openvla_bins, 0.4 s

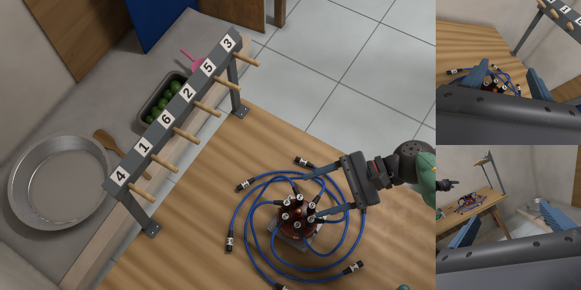R 562 -552 1336, -86 50 -7, -46 -73 51, 110. L 204 105 1019, -90 34 26, -28 -93 23, 71. Camera 1198, -10 -44 -89

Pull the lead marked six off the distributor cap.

128 128 128 128 128 128 255 117 130 133 148 124 73 143
